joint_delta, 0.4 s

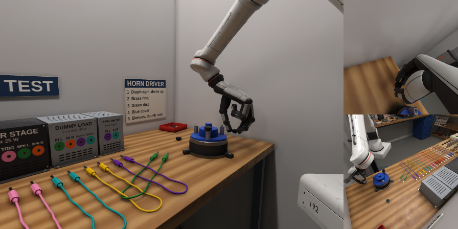R joints 62 31 93 -58 99 109, 196 -505 876, 0 1 -100, -98 21 0, 18, tips 21 46 176, 33 86 178, 9 84 177, -14 58 83, -30 58 75. Torso joints 465. Base. Camera 422 260 1038, 4 -99 -14, -100 -4 0

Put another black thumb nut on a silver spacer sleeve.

R469387620457349392485t501508498i499495499m499496499r499502497l500501497 B500500500
